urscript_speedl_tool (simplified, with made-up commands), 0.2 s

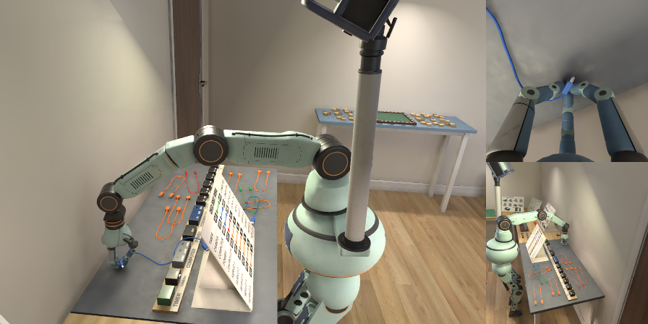R -382 821 972, 1 100 0, -91 1 -41, 8, tips 0 -13 147, 9 8 145, -9 7 145. Base. Camera 843, 2 41 91, 100 -4 0

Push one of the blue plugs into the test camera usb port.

speedl(in_tool([0.035, -0.028, -0.001, 0.00, 0.01, 0.90]), a=5)
rq_move(255)
set_thumb([0.000, 0.000, 0.000])
set_index([0.000, 0.000, 0.000])
set_middle([0.000, 0.000, 0.000])
set_base([0.000, 0.000, 0.00])
